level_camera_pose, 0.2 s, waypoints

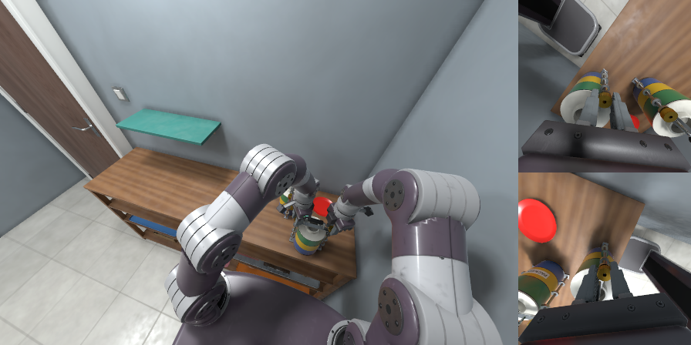R 296 661 328, 0 100 1, 19 1 -98, 24. L 160 660 369, 1 100 0, -18 0 98, 24. Base. Camera 866, 0 71 70, 100 0 0
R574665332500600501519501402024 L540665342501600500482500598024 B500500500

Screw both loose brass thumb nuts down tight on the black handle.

R574665332500600501473501404015 L540665342501600500527500596015
